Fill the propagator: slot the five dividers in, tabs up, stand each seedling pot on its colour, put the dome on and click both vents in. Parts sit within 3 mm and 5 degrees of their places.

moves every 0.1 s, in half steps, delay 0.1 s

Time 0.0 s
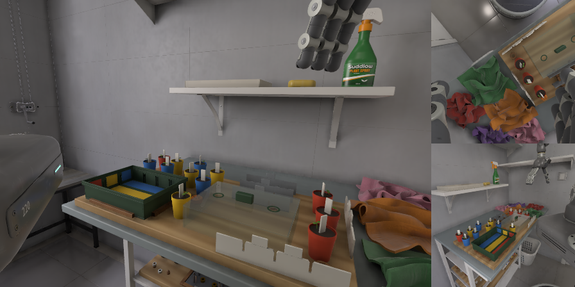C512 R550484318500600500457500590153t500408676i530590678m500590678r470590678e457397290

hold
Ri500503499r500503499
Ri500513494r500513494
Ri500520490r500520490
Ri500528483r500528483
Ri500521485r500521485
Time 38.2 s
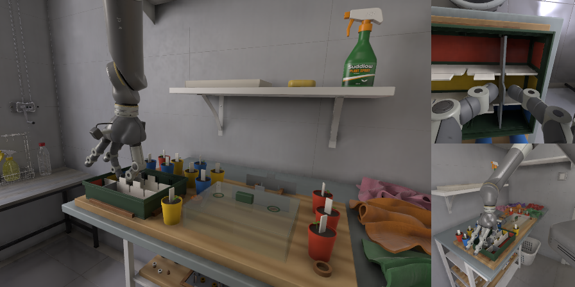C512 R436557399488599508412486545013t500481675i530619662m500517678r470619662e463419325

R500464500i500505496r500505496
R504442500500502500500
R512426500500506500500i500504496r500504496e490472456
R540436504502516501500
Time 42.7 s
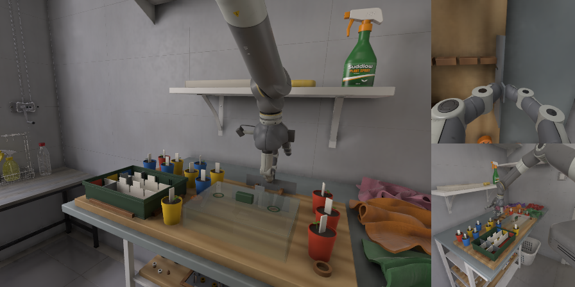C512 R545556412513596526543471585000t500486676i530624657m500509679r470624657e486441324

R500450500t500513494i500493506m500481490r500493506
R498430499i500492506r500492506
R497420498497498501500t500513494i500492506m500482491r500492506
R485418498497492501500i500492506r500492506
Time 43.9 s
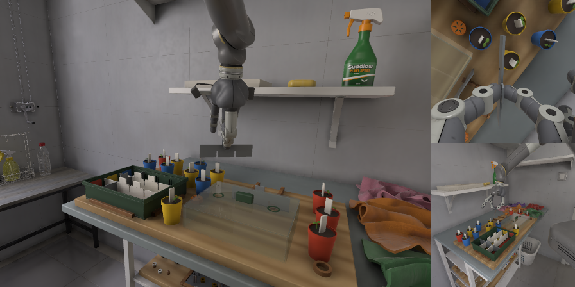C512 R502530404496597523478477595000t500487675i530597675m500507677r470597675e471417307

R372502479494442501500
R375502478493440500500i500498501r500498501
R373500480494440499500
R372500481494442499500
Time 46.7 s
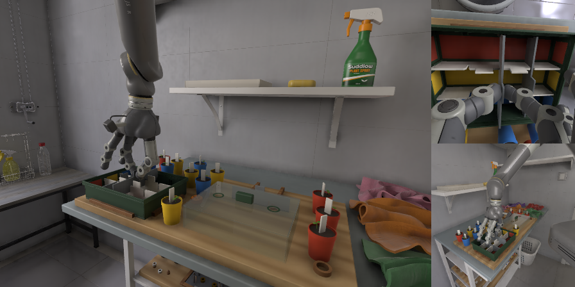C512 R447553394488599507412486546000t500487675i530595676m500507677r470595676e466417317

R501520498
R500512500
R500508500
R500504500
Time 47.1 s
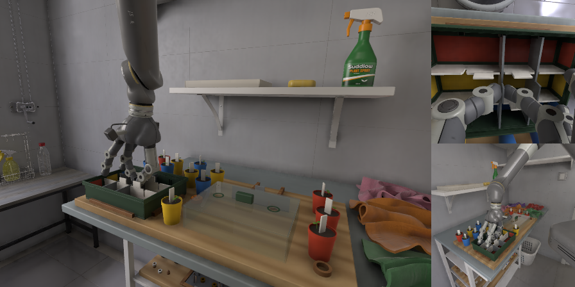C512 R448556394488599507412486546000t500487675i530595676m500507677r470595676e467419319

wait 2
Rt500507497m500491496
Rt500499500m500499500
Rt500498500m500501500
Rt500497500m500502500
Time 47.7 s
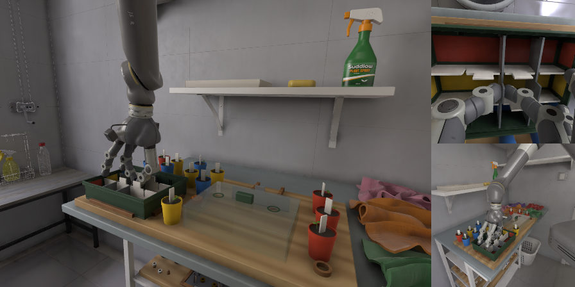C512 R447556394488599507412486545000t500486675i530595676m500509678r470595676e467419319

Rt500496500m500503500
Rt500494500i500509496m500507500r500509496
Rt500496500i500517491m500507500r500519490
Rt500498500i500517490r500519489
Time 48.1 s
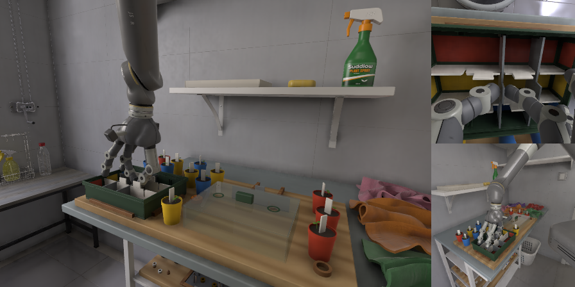C512 R447557394488599507412486545009t500481675i530600674m500514678r470600674e467419319

Ri500516489r500515490
Ri500514489r500511492
R500486500i500511492r500509492
R500462500i500507495r500506495
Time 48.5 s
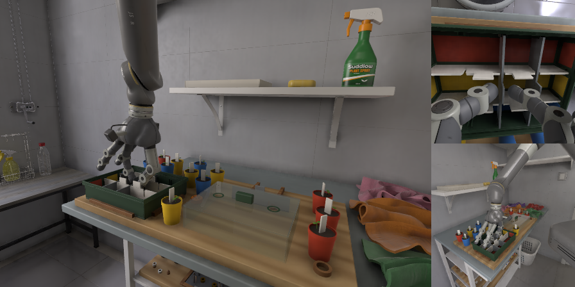C512 R447556394488599507412486546014t500480675i530619661m500517678r470620661e467418318

R505440496500502500500r500505496
R514426492500508500500
R542436482498526499500i500501499
R580464463497552498500r500501499
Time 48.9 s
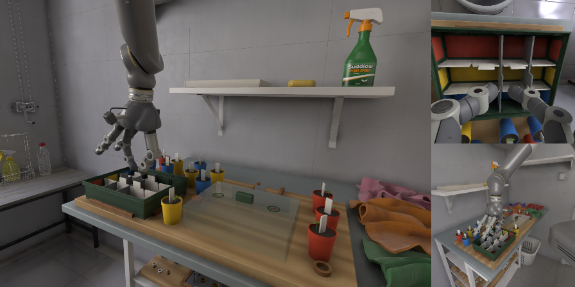C512 R450543393489599508415486550014t500480675i530623659m500517678r470624657e461411309

R606486451497570498500
R617496446497574498500
R618500447497574498500
R618500447496574500500
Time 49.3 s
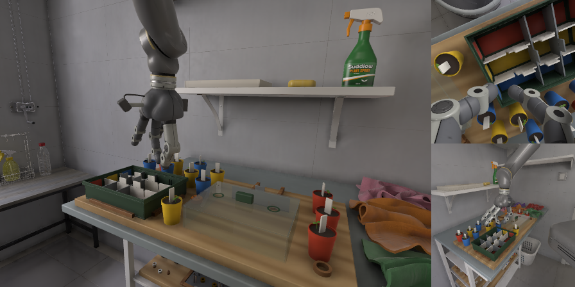C512 R474539382495599510451489587014t500480675i530623659m500517678r470625657e458407301

R618500447494574499500
R617500446494576499500
R615500449496574500500
R612500450496570500500
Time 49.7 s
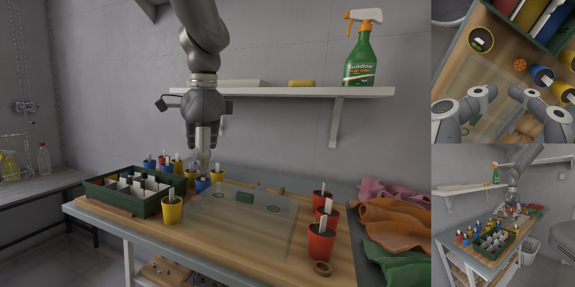C512 R500539371500600508508492599014t500480675i530623658m500517678r470625657e461409300

R592508459496556500500
R559520473498538499500
R529520488498520499500
R509510496
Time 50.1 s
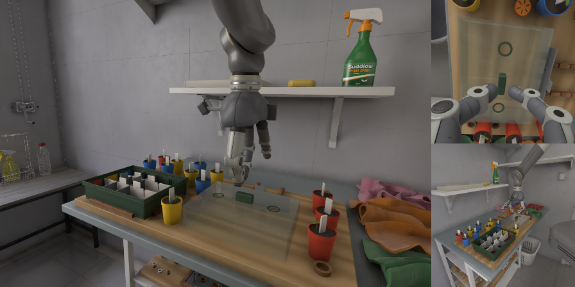C512 R518542363502600505544495589014t500480675i530623658m500517678r470625657e467412301

R500502500
hold
hold
Rt500494500m500506500
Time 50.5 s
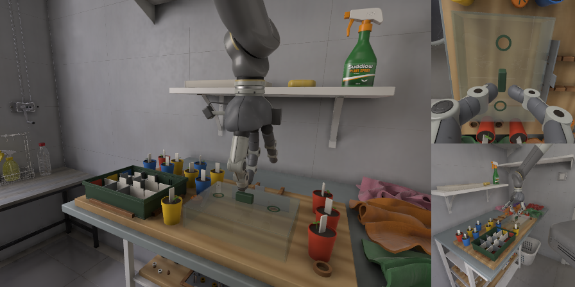C512 R519543363502600505545495589014t500480675i530623658m500517678r470625657e467412301

hold
hold
hold
R500506500
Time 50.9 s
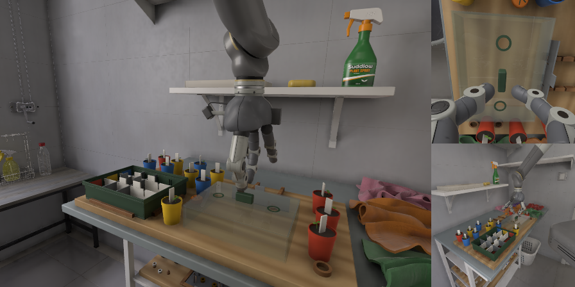C512 R519543363502600504545495589025t500475675i530623658m500523678r470625657e467412301

R499520502
R499532502501500498500
R500534500
R497528493
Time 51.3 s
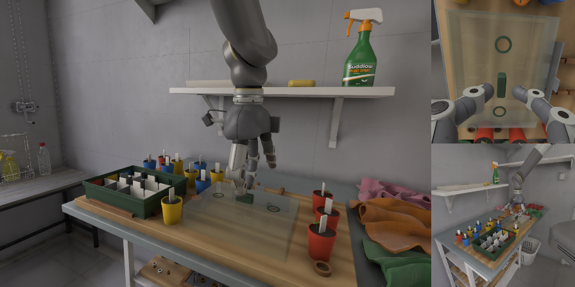C512 R518549363503600505545494589026t500474675i530623658m500523678r470625657e469414303

R493514484
R489504479
R487500475
R488498478
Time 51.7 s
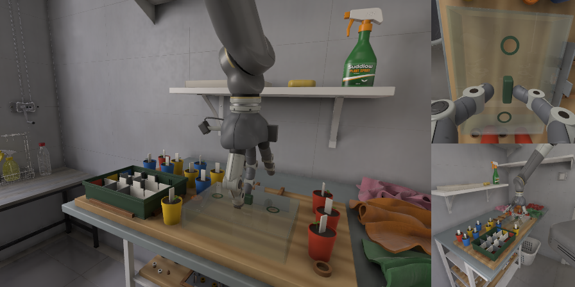C512 R517551359503600505545494589026t500474675i530623658m500524678r470625657e468413301

R489496479
R492486486
R498472496
R502474501
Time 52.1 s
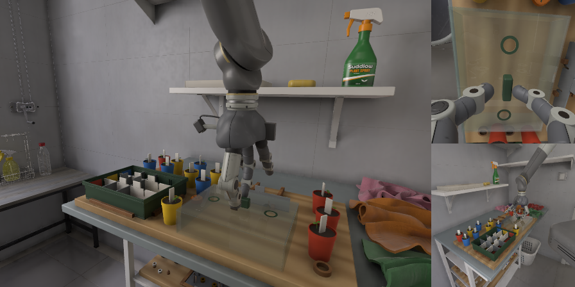C512 R515548356503600505545494589026t500474675i530623658m500524678r470625657e465411299

R502486501
hold
hold
hold
R506484513499500497500t500504500m500495500
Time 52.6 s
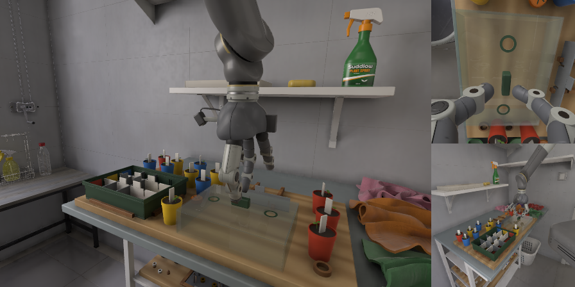C512 R515546356503600505545494589026t500474675i530623658m500524678r470625657e464410298

R516470531499500494500e497500508
R533476563499500490500m500495500
R551492588498500485500t500499500m500499500
R557500602497500482500t500503499i500500499m500494498r500498502
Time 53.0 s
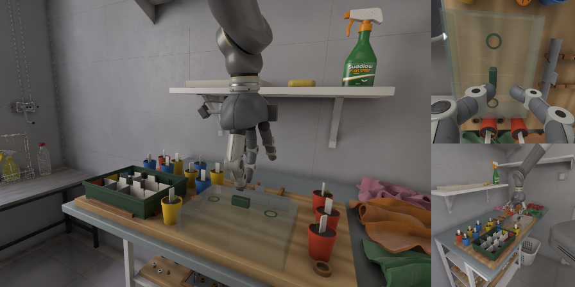C512 R521541366509600504545492589018t500478675i530623658m500519678r470625657e466413305

R552504598497502482500t500502500i500502498m500499500r500500499
R538512571500502486500t500503499i500501499m500495498r500499501
R525520544501500491500t500507498i500499500m500489496r500496503
R512514519501498494500t500501501i500504497m500501501r500503498
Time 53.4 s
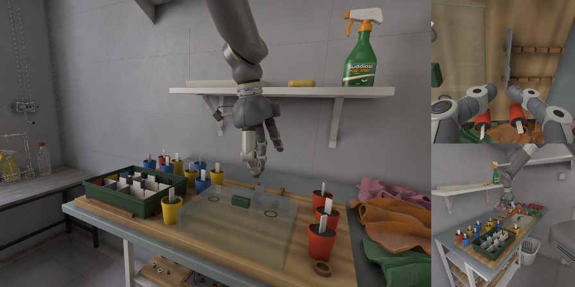C512 R530543385519598502545489589012t500480675i530621660m500515677r470622660e470420317

Rt500502500i500504497m500499500r500503498
Rt500498502i500503497m500507503
Ri500504497r500503497
R501504498
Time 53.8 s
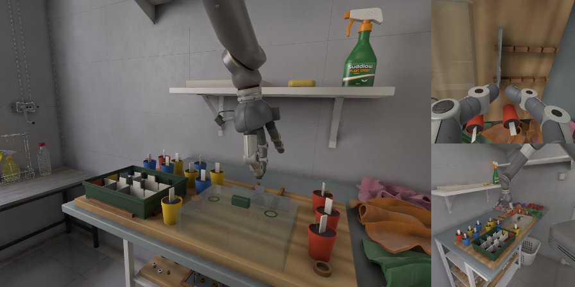C512 R531544386521598503544488589010t500481675i530622660m500515677r470623659e470420318

R501516498500502500500
R499532497
R499542497
R500544500
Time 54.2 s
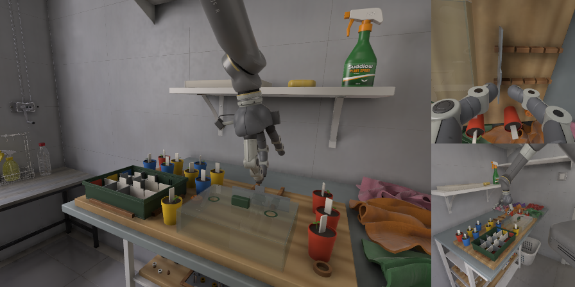C512 R531549386521598503545488589014t500480676i530624657m500517678r470624657e472423319

R500534500
R500524500
hold
R500502500
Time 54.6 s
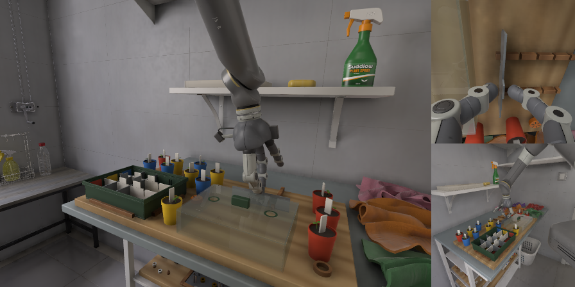C512 R531556386521598503545488589014t500480676i530624657m500517678r470624657e473425321

hold
hold
R500500500t500506500m500495500
hold
Rt500506500m500495500
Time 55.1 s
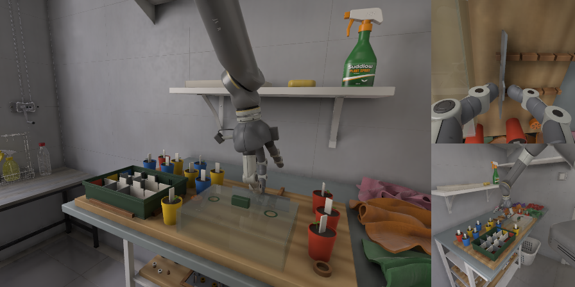C512 R531556386521598503545488589007t500484676i530624657m500514678r470624657e473425321

Rt500506500m500495500
R500500500t500506500m500495500
Rt500501499m500499499
R500498500t500505497i500498502m500492496r500498502
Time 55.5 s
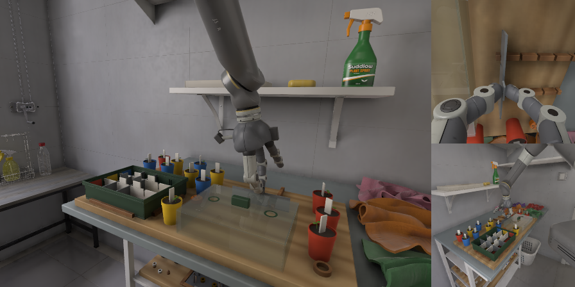C512 R531556386521598503545488589000t500488677i530624657m500511679r470624657e473425321

R500492500t500509495i500493506m500484492r500493506
R500472500t500513494m500480490
R500448500i500492506r500492506
R501430498i500492506m500481491r500492506
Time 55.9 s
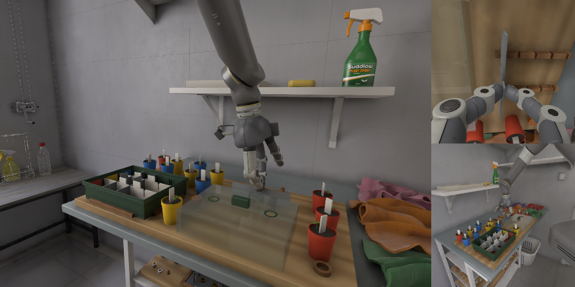C512 R531550386521598503544488589000t500489675i530617663m500510677r470617663e471422320

R498420499500502500500i500492506r500492506
R483416501499510502500i500492505r500492505
R461422502499524502500i500492505r500492505
R426450505499546502500i500492505r500492505
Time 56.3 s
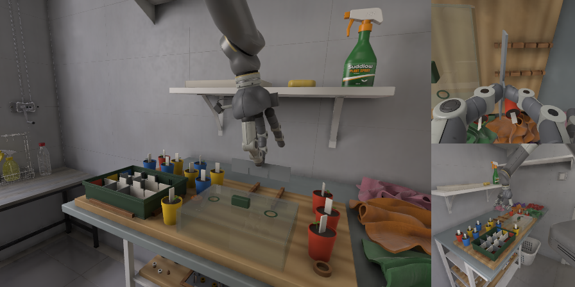C512 R527532386521598501552488584000t500489675i530607670m500510677r470607670e463414316

R396478508499564502500i500492505r500492505
R379494509497576501500i500492504r500493504e443480523
R373500507497580501500
R371502506499582502500
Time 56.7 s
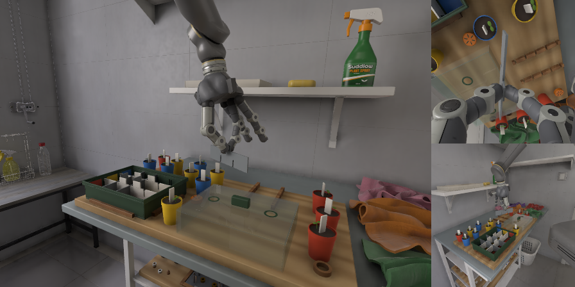C512 R502529387518598490589488544000t500489675i530598675m500510677r470599675e450409320

R371502506499582502500i500497501r500498500
R371502506499580502500
R374504508499580502500i500498501r500498501
R388520505499572502500r500498501
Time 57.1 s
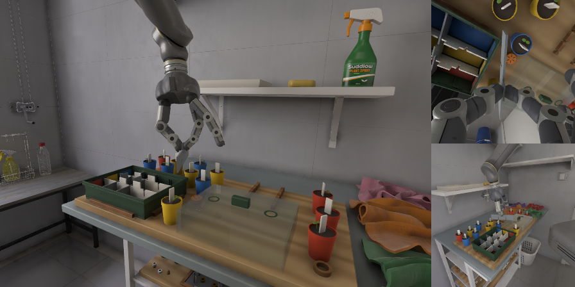C512 R473530388509598481598488484000t500489675i530595676m500510677r470597675e440407323

R408542504499558502500
R442552502499536502500
R478550501501514503500
R496532500
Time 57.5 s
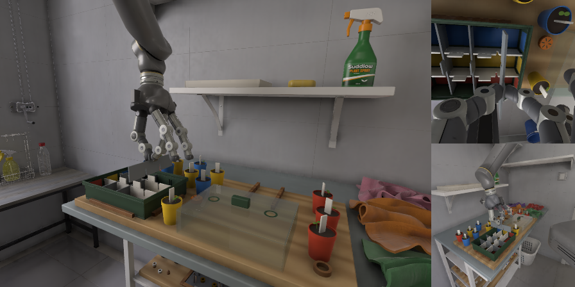C512 R459540388502598479589488456000t500489675i530595676m500510677r470595676e438409328

hold
hold
hold
R498508499505500496500
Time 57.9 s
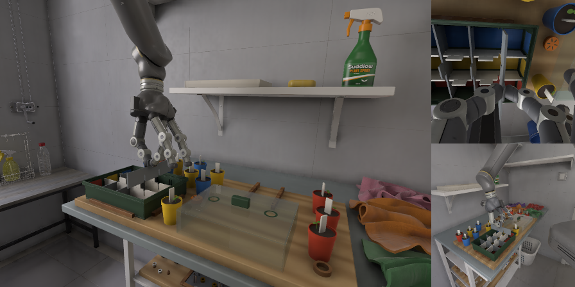C512 R459541388502598479589489456000t500489675i530595676m500510677r470595676e439410329

R497516498510500492500
R495516497508500495500
R498514499
R499514497
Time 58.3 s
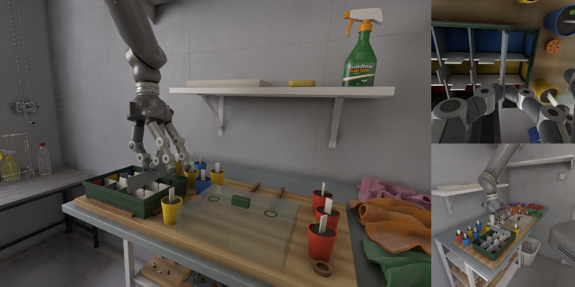C512 R459544388505599484589488455000t500489675i530595676m500510677r470595676e438409328

R499510494
R498506496
R501508498
R502514504496500502500
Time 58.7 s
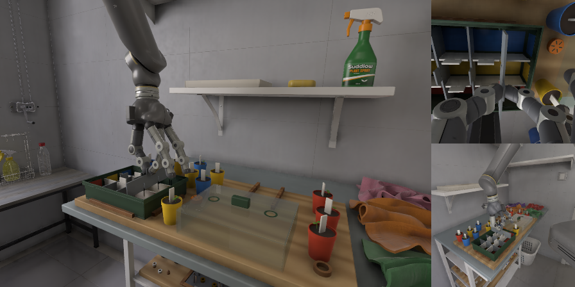C512 R459547387505599484589488455000t500489675i530595676m500510677r470595676e438410329

R503520507491500504500
R503526507493500503500
R501528503
R501524498500500500500
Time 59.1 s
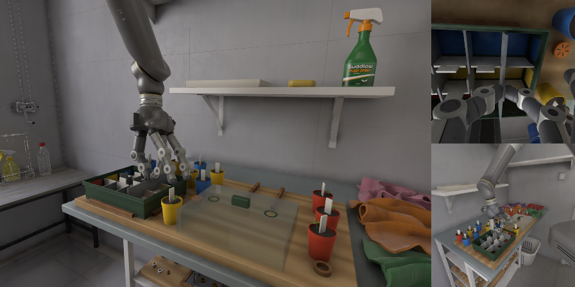C512 R459552388503598480589488456000t500489675i530595676m500510677r470595676e441414334

R501520498
R500514500
R500506500
R500502500
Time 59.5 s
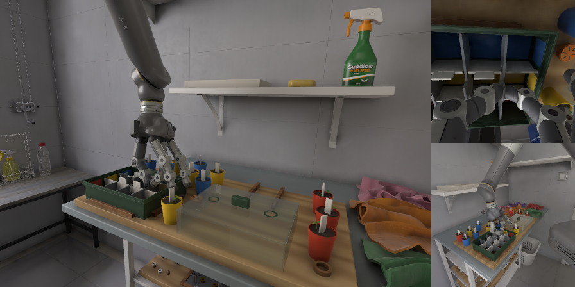C512 R459555388503598480589488456000t500489675i530595676m500510677r470595676e441415336

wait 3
Rt500506497m500490496
Rt500499500m500499500
Rt500498500m500501500
Rt500498500m500503500
Rt500497500m500504500
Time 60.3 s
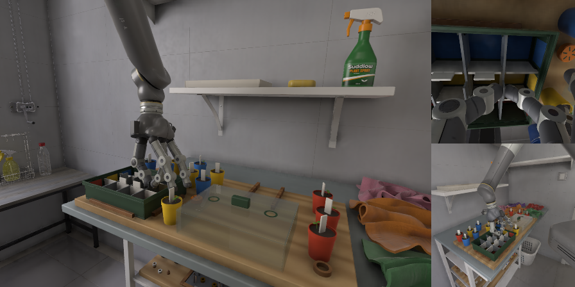C512 R459555388503598480589488456001t500487676i530595676m500511678r470595676e441415336

Rt500494500i500509496m500506500r500508496
Ri500517491m500504500r500517491
Ri500517490r500517490
Ri500515490m500501500r500516489
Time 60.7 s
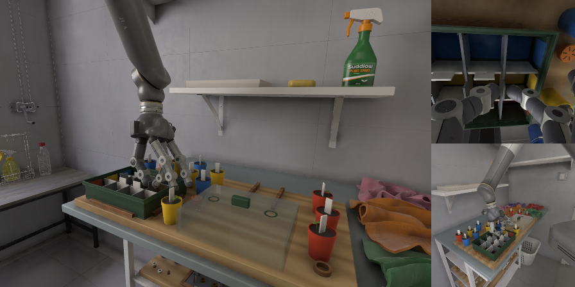C512 R459555388503598480589488456011t500482676i530606671m500516678r470607671e441415336

Ri500513490r500514489
R498488499i500511491r500511492
R498468499r500507495
R503446495
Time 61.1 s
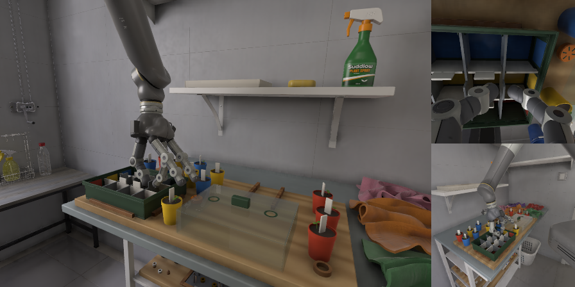C512 R459553388503598480589488456013t500481676i530622659m500517678r470623658e440414334

R509430489501500498500i500502498r500501499
R524438465505500496500
R547464433510502492500
R562486412511502490500
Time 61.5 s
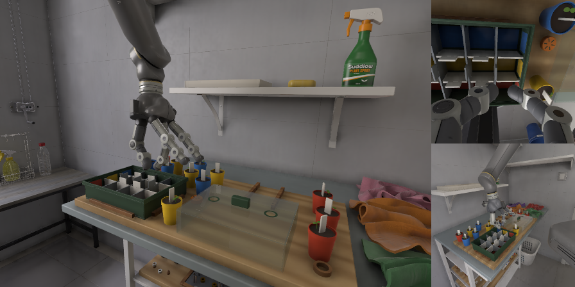C512 R463540383506598483589487455013t500481676i530624657m500517678r470623659e436405322

R565496408512502489500
R551506426511502490500
R534514450507502493500
R519514474
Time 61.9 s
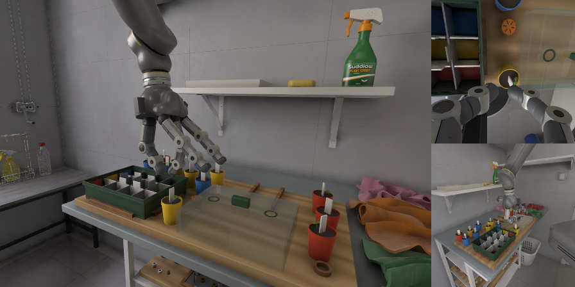C512 R476540365512599492587485452013t500481676i530625657m500517678r470623659e434401311

R508508491
hold
hold
hold
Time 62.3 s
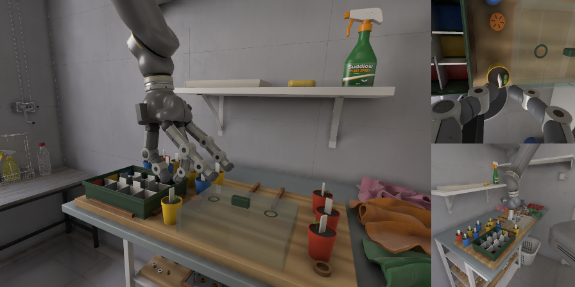C512 R478542363513599492587485452013t500481676i530625657m500517678r470623659e435401311

R500520500501504498500
R500538500501506498500e522512521
R500538500
R500528500500502500500
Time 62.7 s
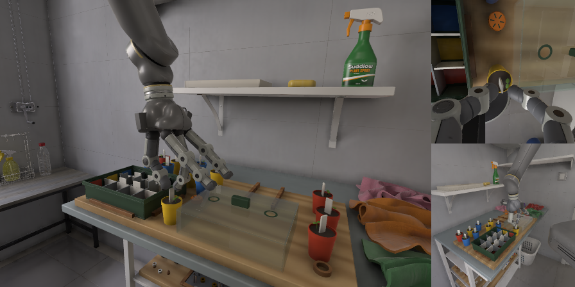C512 R478548363514599492585484450013t500481676i530625657m500517678r470623659e438403315

R497514501
hold
hold
R501500498
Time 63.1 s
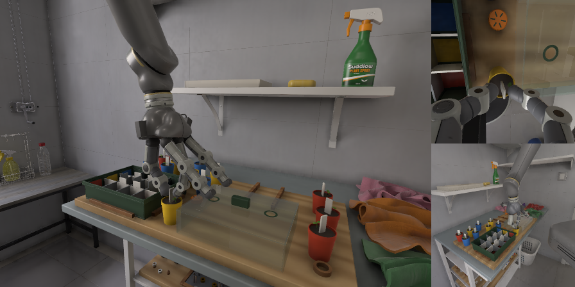C512 R478550363514599492585484449013t500481676i530625657m500517678r470623659e439404316

Rt500504500m500496500
Rt500505500
R500502500m500496500
Rt500505500m500495500
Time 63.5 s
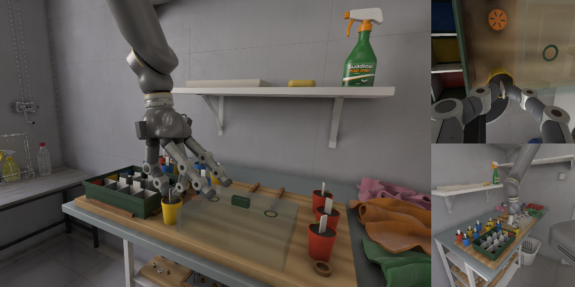C512 R478550363514599492585484449006t500485676i530625657m500514678r470623659e439404316

Rt500505500
Rt500505500m500495500
R500498500t500501500m500499500
R500496500t500504498i500497503m500492496r500500499
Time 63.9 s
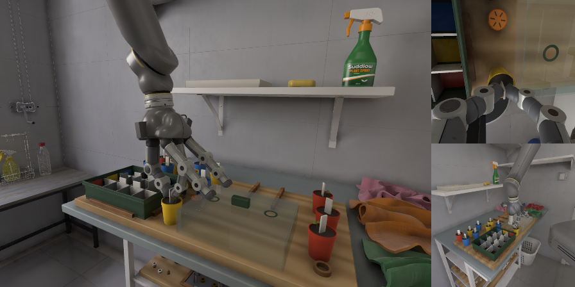C512 R478550363514599492585484450000t500488676i530625657m500511679r470623659e439404316

R500492500t500508496i500494505m500486493r500497503
R500474500t500511495i500493506m500483492r500493506
R500454500t500510495i500492506r500492506
R500436500t500511495i500492506m500483492r500492506
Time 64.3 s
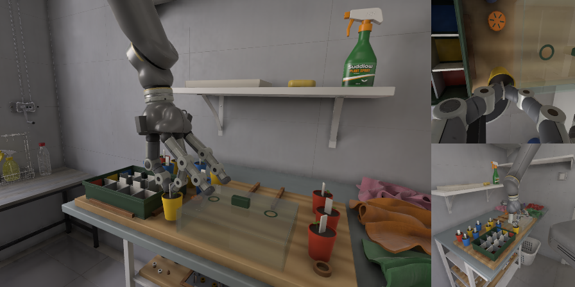C512 R478545363514599492585484449000t500489675i530618663m500509677r470616665e436402312

R500426500500498500500i500492506r500494505
R497420505500486500500i500492505r500494504
R493424512499472502500i500492505r500496503
R485450524499450502500i500492505r500498501
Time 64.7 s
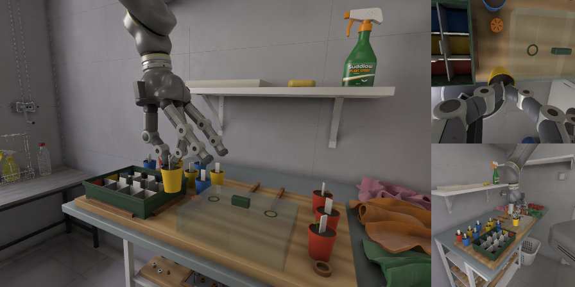C512 R477528365515599494590484459000t500489675i530608669m500509677r470606671e428397302

R480482532499430502500i500492505
R480498535499422502500i500492504
R482500533499422502500i500493503
R479500534501422503500
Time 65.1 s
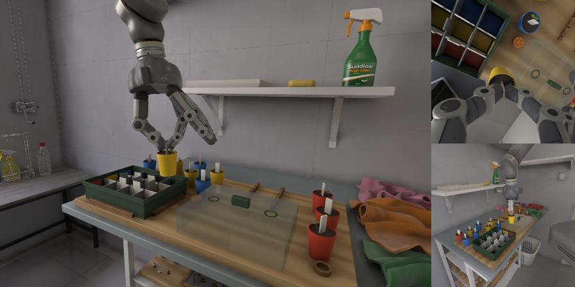C512 R472525372515599502598485515000t500489675i530598675m500509677r470603673e427397301

R480500535501422503500i500497502
R480500535499420502500
R480502535499422502500
R482516533499426502500
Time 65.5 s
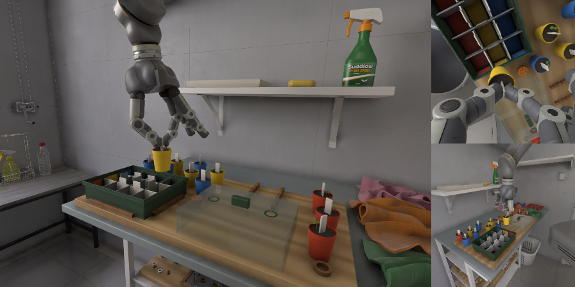C512 R467525380510599509572487568000t500489675i530595676m500509677r470603673e428397302

R484532530499434502500
R491540518499458502500
R496538507500484500500
R497524501
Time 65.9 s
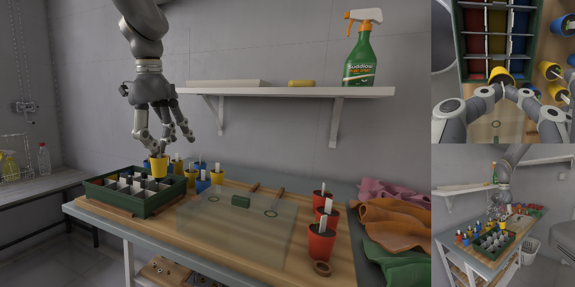C512 R465533384506599510545488588000t500489675i530595677m500509677r470603673e434400308

hold
hold
hold
hold
